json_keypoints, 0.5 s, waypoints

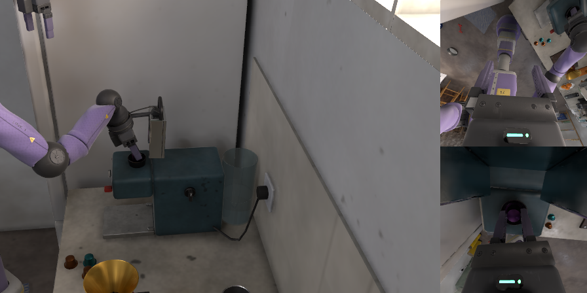R 395 -296 258, 29 -19 -94, -55 -83 0, 24. L 326 -46 565, 0 0 -100, 0 -100 0, 68. Camera -393 -1101 1024, 69 46 -55, 58 -81 5
{"right": {"points": [360.6, -273.1, 370.7, 407.4, -277.8, 258.1, 383.0, -314.4, 258.1]}, "left": {"points": [326.0, -45.8, 684.7, 325.8, -89.6, 564.6, 325.7, -1.6, 564.8]}}

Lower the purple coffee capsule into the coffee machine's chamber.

{"right": {"points": [360.1, -273.1, 367.5, 411.1, -271.5, 255.0, 378.4, -320.6, 254.9]}, "left": {"points": [326.0, -45.1, 684.5, 325.8, -88.9, 564.5, 325.7, -0.9, 564.6]}}
